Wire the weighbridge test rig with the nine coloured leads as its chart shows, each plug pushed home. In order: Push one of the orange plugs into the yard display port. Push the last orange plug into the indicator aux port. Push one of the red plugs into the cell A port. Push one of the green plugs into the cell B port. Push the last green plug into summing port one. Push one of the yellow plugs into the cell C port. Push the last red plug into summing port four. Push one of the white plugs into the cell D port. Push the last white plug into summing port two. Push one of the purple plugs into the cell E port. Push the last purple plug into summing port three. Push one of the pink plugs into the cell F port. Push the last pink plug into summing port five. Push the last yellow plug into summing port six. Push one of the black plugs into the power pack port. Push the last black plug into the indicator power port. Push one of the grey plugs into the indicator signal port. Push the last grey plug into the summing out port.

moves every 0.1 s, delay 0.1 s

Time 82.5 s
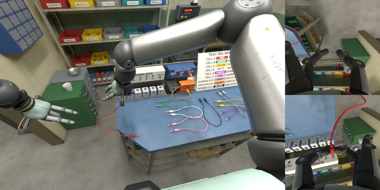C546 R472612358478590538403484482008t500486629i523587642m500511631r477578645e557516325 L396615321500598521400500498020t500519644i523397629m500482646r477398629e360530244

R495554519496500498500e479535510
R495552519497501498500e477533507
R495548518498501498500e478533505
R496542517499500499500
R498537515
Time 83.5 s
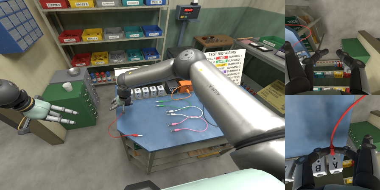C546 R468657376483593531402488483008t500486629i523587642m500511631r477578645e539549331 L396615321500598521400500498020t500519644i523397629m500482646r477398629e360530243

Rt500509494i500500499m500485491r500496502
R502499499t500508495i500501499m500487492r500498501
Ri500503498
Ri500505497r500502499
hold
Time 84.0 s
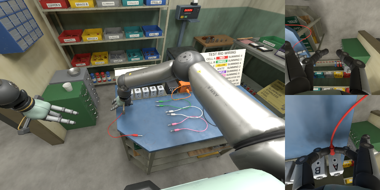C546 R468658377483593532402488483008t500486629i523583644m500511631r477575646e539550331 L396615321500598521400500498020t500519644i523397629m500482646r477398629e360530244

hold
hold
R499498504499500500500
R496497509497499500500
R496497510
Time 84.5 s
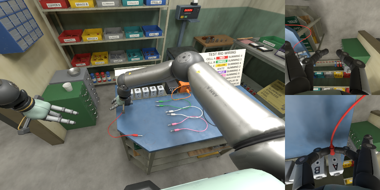C546 R467657378483594531402488484008t500486629i523586642m500511631r477577645e538550331 L396615321500598521400500498020t500519644i523397629m500482646r477398629e360530244

R498498508
R500498508e492501498
R500498508e491500498
R499498509
R499499508
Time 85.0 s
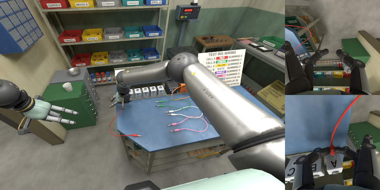C546 R465657383483594529402488483008t500486629i523586642m500511631r477577645e535551330 L396615321500598521400500498020t500519644i523397629m500482646r477398629e360530244

R500499505t500509495i500502498m500486491r500501500
Rt500511493m500483489
Rt500513492m500481487
Rt500514491m500478485
Rt500516489m500476482
Rt500517488m500474480
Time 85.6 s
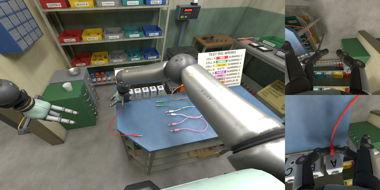C546 R465657385483594529402488483008t500486629i523584643m500511631r477578645e533552329 L396615321500598521400500498020t500519644i523397629m500482646r477398629e360530244

R501498500500500500500t500513492i500504497m500480486
Rt500505497i500502499m500492496
Rt500499500i500501500m500500501
Rm500501500
Rt500499500
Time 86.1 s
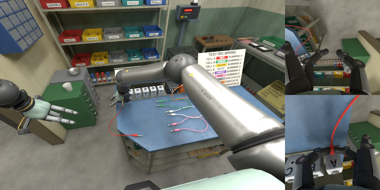C546 R465657385483594529402488483008t500485629i523584643m500511631r477578645e533552329 L396615321500598521400500498020t500519644i523397629m500482646r477398629e360530244

R502499499t500499500m500501500
Rt500496500i500504498m500504500r500505498
Rt500495500i500503498m500506500
R501499499t500496500i500504497r500506497
Rt500499500i500509493m500502500r500511493
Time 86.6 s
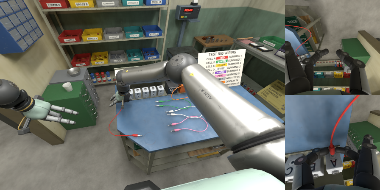C546 R465657385483594529402488483015t500482629i523586642m500515631r477581644e533552329 L396615321500598521400500498020t500519644i523397629m500482646r477398629e360530243

R502499497i500510493r500515490
R504499489502500500500t500501500i500516488r500513491
R505499482503501499500i500512491r500511492
R504499486502501499500i500508494r500507494
R502499494i500504497
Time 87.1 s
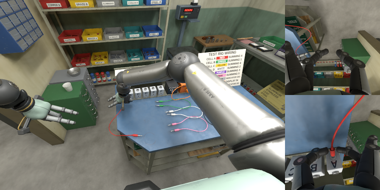C546 R466657381484594531402489483018t500481629i523596635m500517631r477598633e535550330 L396615321500598521400500498020t500519644i523397629m500482646r477398629e360530243

Ri500504496
Rr500504496
Ri500504496r500504496
Ri500504496r500504496
Rt500502500i500504496m500498500
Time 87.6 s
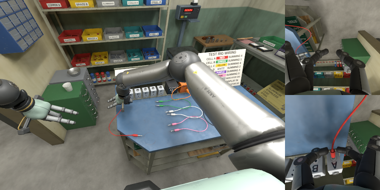C546 R466657380484594532402489483018t500481629i523599633m500517631r477598633e536550330 L396615321500598521400500498020t500519644i523397629m500482646r477398629e360530243

Rt500505500m500494500
hold
Rt500502499m500498499
Rt500504498i500503497m500493496r500503497
Rt500499500i500504496m500499500r500505496
Rt500499500m500498500
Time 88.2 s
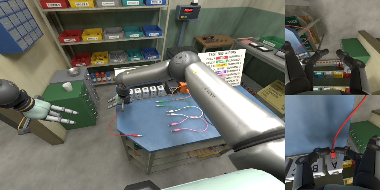C546 R466657380484594532402489483008t500486629i523598633m500511630r477598633e536550330 L396615321500598521400500498020t500519644i523397629m500482646r477398629e360530244

Rt500504498i500502498m500493497r500503498
Rt500502500i500507494m500501500r500503497
R500500502501500500500m500503501
R499500506i500504496
R499500508i500501498
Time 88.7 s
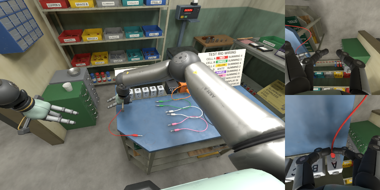C546 R466657380484593532402489483003t500488628i523601631m500509629r477601630e535550330 L396615321500598521400500498020t500519644i523397629m500482646r477398629e360530244

R500499510i500501499
R500499512t500499501i500502498
R499499514
R499498515t500499502i500504497
R499498514t500498503
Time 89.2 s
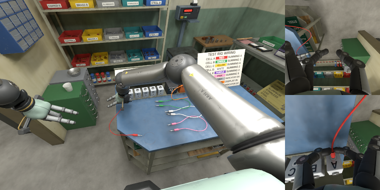C546 R465658385485594532402490483006t500488627i523600632m500511630r477603629e533552330 L396615322500598521400500498020t500519644i523397629m500482646r477398629e360530245

Ri500503497
R500497507t500498504i500501499
R501498504t500498504
R502498500
hold
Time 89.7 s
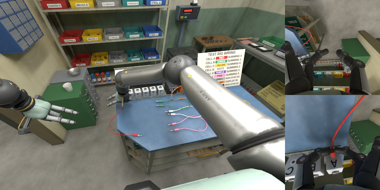C546 R465657386485593532402490483006t500488628i523603629m500511630r477603629e532553330 L396615322500598521400500498020t500519644i523397629m500482646r477398629e360530245

R501499500
hold
Rt500498502
R502498500t500496502m500502500
R502496498t500492501m500505500
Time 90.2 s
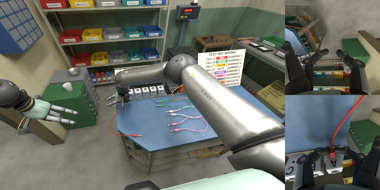C546 R465657385485593532402490483006t500487630i523603629m500511630r477603629e533552329 L396615321500598521400500498020t500519644i523397629m500482646r477398629e360530244

R503492496t500487501m500508500
R503484491t500492499m500507500
R504475486500499500500t500497498e507479501
R506465482500498500500
R511460481499497499500
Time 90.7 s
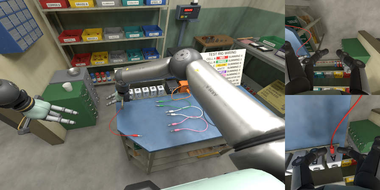C546 R466651381484593532402489483024t500477630i523603629m500519630r477603629e536546330 L396615321500598521400500498020t500519644i523397629m500482646r477398629e360530243

R519463483499493498500
R528470487498487498500
R540483493497479497500e539478499
R551494499496473497500
R557502503496469497500
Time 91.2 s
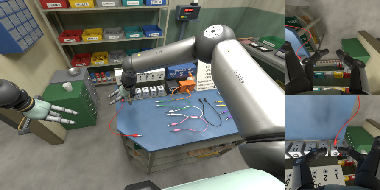C546 R478634374481594527407492463024t500478629i523603629m500520630r477603629e553531330 L396615321500598521400500498020t500519644i523397629m500482646r477398629e361530244

R560504505497467498500e552506497
R561505506498466500500e553515496
R561506505498466502500e550517493
R560506505499466503500e541517492
R560506505500466503500e533518492
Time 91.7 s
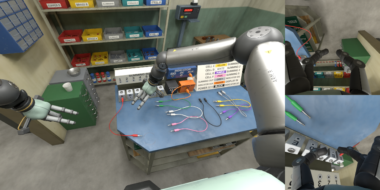C546 R509637376473596508445491417024t500478629i523603629m500520630r477603629e581533327 L396615321500598521400500498020t500519644i523397629m500482646r477398629e360530243

R554509505500469504500e523517494
R547513504500473505500e515515496
R533520503501480504500e506519500
R516525501501489502500e498520504
R505528500500495501500
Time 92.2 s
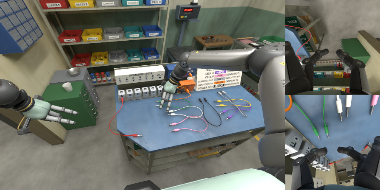C546 R535643378466594492495489401024t500478629i523603629m500520630r477603629e594542324 L396615321500598521400500498020t500519644i523397629m500482646r477398629e360530243

R499525499
R499515498
hold
hold
hold
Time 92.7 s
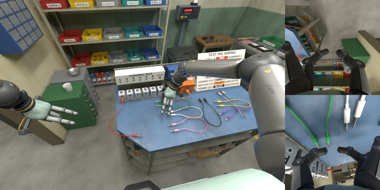C546 R537655378465593490500489401024t500478629i523603629m500520630r477603629e593549325 L396616321500598521400500498020t500519644i523397629m500482646r477398629e360530243

hold
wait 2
R500499499
R499499500
hold
hold
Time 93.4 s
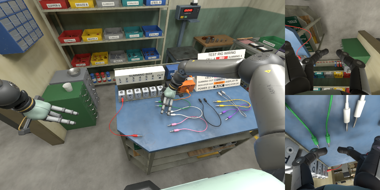C546 R536655378465593490499489401024t500478629i523603629m500520630r477603629e592549325 L396616321500598521400500498020t500519644i523397629m500482646r477398629e360530244

hold
R511507501500501500500
R521514503500502500500
R522519503500503500500
R516519503
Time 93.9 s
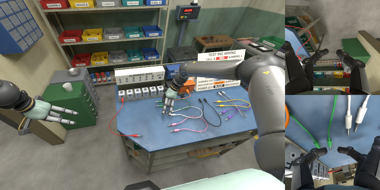C546 R541658379465593490498489401024t500478629i523603629m500520630r477603629e593551325 L396616321500598521400500498020t500519644i523397629m500482646r477398629e360530244

R508517501501501500500
R499511500
R492505499
R488500499
R487499499
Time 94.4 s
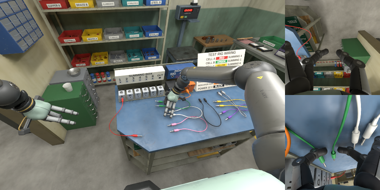C546 R543665380465593492496490401024t500478629i523603629m500520630r477603629e592556325 L396616321500598521400500498020t500519644i523397629m500482646r477398629e360530244

R487500499
R490503499
R494506499
hold
R500505498499500500500
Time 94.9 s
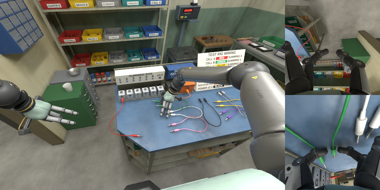C546 R538666381465594492496490401023t500479627i523603629m500520630r477603629e589557327 L396616321500598521400500498020t500519644i523397629m500482646r477398629e360530244

Rt500498502
Rt500498503
R500504497t500500503m500499500
Rt500503502m500495500
Rt500503502
Rt500503502m500495500
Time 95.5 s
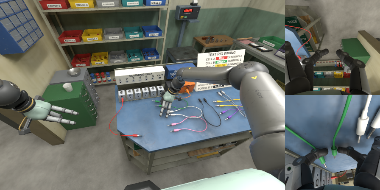C546 R537666382465594493495491401020t500481627i523603629m500519630r477603629e589557327 L396616321500598521400500498020t500519644i523397629m500482646r477398629e360530244

Rt500503502m500495500
Rm500495500
Rt500502501m500495500
Rt500501500m500496498
Rt500507496i500495504m500486491r500495504
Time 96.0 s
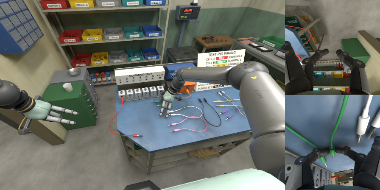C546 R537666382465594493496491401011t500484628i523603629m500512631r477603629e589557327 L396616321500598521400500498020t500519644i523397629m500482646r477398629e360530244

Rt500513493i500494505m500477484r500494505
R501502497t500515492i500494505m500475482r500494505
R502493496t500515492i500494505r500494505
R502481497t500516491i500494505r500494505
R501463499t500515492i500493505m500477483r500493505
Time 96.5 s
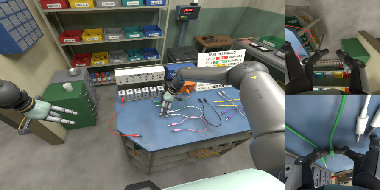C546 R537665380466594492496490401008t500485627i523596634m500510630r477596634e589557326 L396616321500598521400500498020t500519644i523397629m500482646r477398629e360530244

R501452499t500512494i500493504m500481488r500493504
R501466498t500508496i500493504m500486491r500493504
R501489498t500510495i500493504m500483489r500493504
Ri500493504m500484490r500493504
Rt500508496i500493504m500487492r500493504
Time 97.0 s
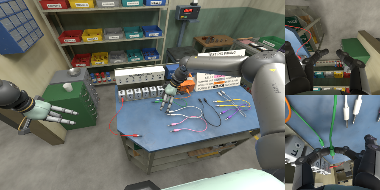C546 R537650381465593492496490401007t500485628i523586641m500510631r477586641e594548325 L396616321500598521400500498020t500519644i523397629m500482646r477398629e360530244

Rr500494503
hold
R501498498i500499500
hold
hold
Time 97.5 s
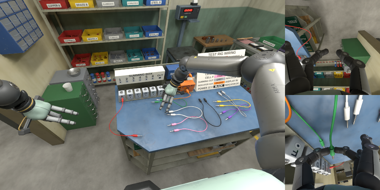C546 R537650380465593491496489401007t500485628i523579645m500510631r477578645e593548325 L396616321500598521400500498020t500519644i523397629m500482646r477398629e360530243

Ri500499500r500499500
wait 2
R492493489499509499500
R483486479499519497500e515494492
R478480471498526496500m500486491e516492491
R475477468498530497500t500510494m500483489e513494492
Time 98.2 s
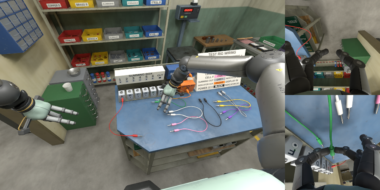C546 R534646376466594495482489402007t500485628i523578645m500510631r477577645e597546322 L396615321500598520400500498020t500519644i523397629m500482646r477398629e360530243

R472476466498532498500t500512493m500481487
R471478465498534499500t500513492m500478485
R469479470498534500500t500515491m500476483
R467483476498532501500t500516489m500474480
R463494491499527501500e469498516
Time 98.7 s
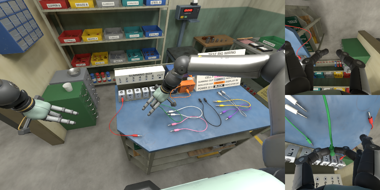C546 R518635360471595512429487431007t500486628i523578645m500510631r477577645e602544320 L396615321500598521400500498020t500519644i523397629m500482646r477398629e360530244

R459505506499524502500e458502520
R456512517499521503500
R455516523500518503500
R457518525500516502500
R462519523500514502500
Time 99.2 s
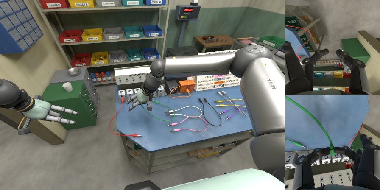C546 R495638364475594522407483468007t500486628i523578645m500510631r477577645e581546329 L396615321500598521400500498020t500519644i523397629m500482646r477398629e360530244

R472522521501511502500
R484524518501506502500
R493525515501503501500
R497524513e486513500
R499521510
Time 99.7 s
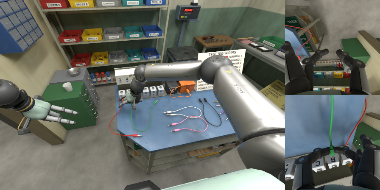C546 R482650376478594526403481484007t500486628i523578645m500510631r477577645e563556332 L396615321500598521400500498020t500519644i523397629m500482646r477398629e360530243

R500517508t500515490i500499500m500476482
R500510504t500514491m500477483
Rt500512494i500497501m500481488r500498501
Rt500508496m500486492r500497501
Ri500499501r500499501
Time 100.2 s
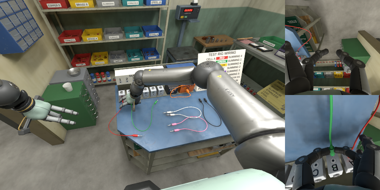C546 R481658380478594527403481484007t500486628i523577645m500510631r477577645e559560332 L396616321500598521400500498020t500519644i523397629m500482646r477398629e360530243

Ri500501500
Rr500501499
hold
hold
hold
hold
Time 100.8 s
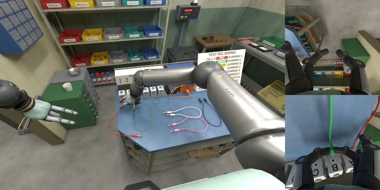C546 R481658380477594527403481484007t500486629i523577645m500510631r477576645e559560332 L396616321500598521400500498020t500519644i523397629m500482646r477398629e360530244

R502499500
hold
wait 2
R501499505
R500499511500501501500
R499499512
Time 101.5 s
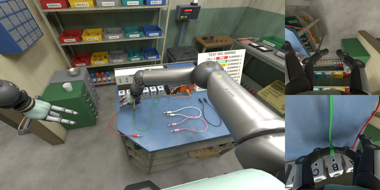C546 R481658381477594527403481484007t500486629i523577645m500510631r477576645e559560332 L396616321500598521400500498020t500519644i523397629m500482646r477398629e360530244

R499499510
R499498510
R500499510
R501499506500500500500
Rt500510494i500501500m500483489r500501500
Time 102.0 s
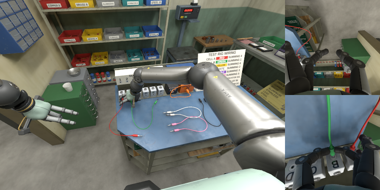C546 R480658387477594527403481485007t500486629i523577645m500510631r477576645e556561332 L396615321500598521400500498020t500519644i523397629m500482646r477398629e360530244

R501499500t500512493m500481487
Rt500513492m500478485
Rt500515491m500476483
Rt500516489m500474480
Rt500513492m500478485
Rt500505498m500492496
Rt500499500m500499500
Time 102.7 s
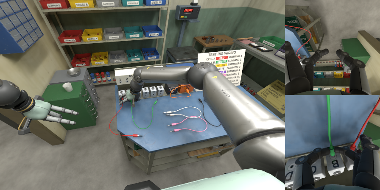C546 R480658387477594527403481485007t500486629i523578645m500510631r477577645e555561332 L396616321500598521400500498020t500519644i523397629m500482646r477398629e360530244

Rm500501500
Rt500499500
Rt500499499m500501499
Rt500497499i500502499m500503499r500502499
Rt500495499m500505499
Rt500496500m500504500
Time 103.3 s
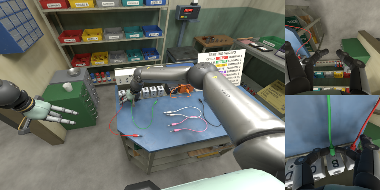C546 R480658387477594527403481485012t500484628i523578645m500513631r477578645e555561332 L396616321500598521400500498020t500519644i523397629m500482646r477398629e360530244

Rt500498500m500502500
R501499497t500501500
R503499489502500501500r500501499
R505499482505500503500t500501501i500507497m500501500r500507497
R504498486i500514492r500512494
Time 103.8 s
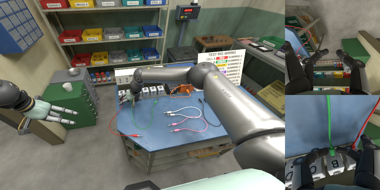C546 R481658386477593528403480484018t500481628i523579645m500516631r477579644e557561332 L396616321500598521400500498020t500519644i523397629m500482646r477398629e360530243

Ri500514492m500500499r500517490
R501499499i500511492r500515490
Ri500509493r500511492
Ri500508494r500507495
Ri500506495
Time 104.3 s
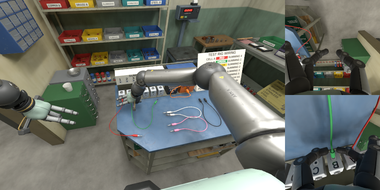C546 R481658382475592531404479484018t500481629i523596635m500517630r477599633e562561332 L396616321500598521400500498020t500519644i523397629m500482646r477398629e360530243

Rt500502500i500504497m500499501r500502498
R501499499t500505500m500496501
Rr500502498
Rt500504500m500495500
Rt500503498i500499501m500493496r500501499
